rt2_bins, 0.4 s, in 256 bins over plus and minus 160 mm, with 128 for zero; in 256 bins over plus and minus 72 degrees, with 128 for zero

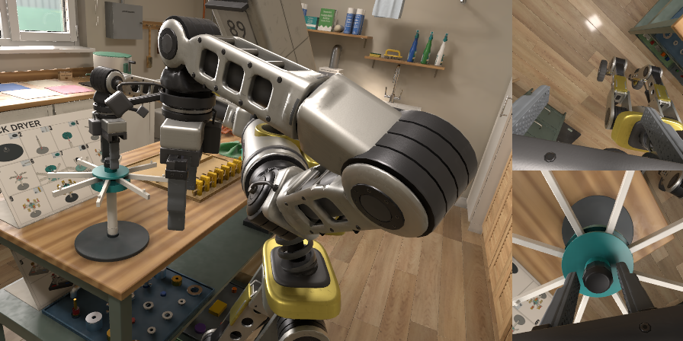R 448 -174 249, 0 0 -100, -62 78 0, 45. L 199 276 387, 0 0 -100, 0 -100 0, 110. Base. Camera 141 748 631, -8 -93 -37, -99 4 11

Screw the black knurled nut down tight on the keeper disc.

0 128 128 128 128 128 128 244 128 128 128 128 128 128 0 128 128 128
